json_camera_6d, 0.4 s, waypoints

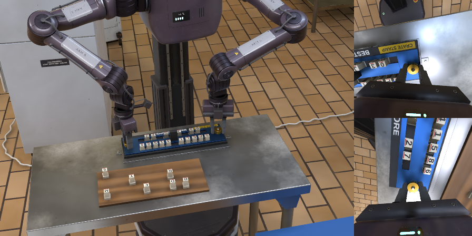R -178 90 1827, 5 83 55, 43 48 -76, 29. L 152 44 1871, 4 83 55, 100 0 -7, 29. Base. Camera 1118, -4 -83 -55
{"right": {"position": [-0.178, 0.090, 1.827], "rotation": [0.901, -0.275, 0.336, 0.432, 0.483, -0.762], "gripper": 0.029}, "left": {"position": [0.152, 0.044, 1.871], "rotation": [0.060, -0.555, 0.830, 0.997, -0.001, -0.073], "gripper": 0.029}, "base": [0.000, 0.000, 0.000]}

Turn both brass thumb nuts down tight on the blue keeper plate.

{"right": {"position": [-0.178, 0.090, 1.827], "rotation": [0.987, 0.046, -0.153, -0.152, 0.553, -0.819], "gripper": 0.000}, "left": {"position": [0.152, 0.045, 1.871], "rotation": [0.629, -0.454, 0.631, 0.776, 0.323, -0.542], "gripper": 0.000}, "base": [0.000, 0.000, 0.000]}
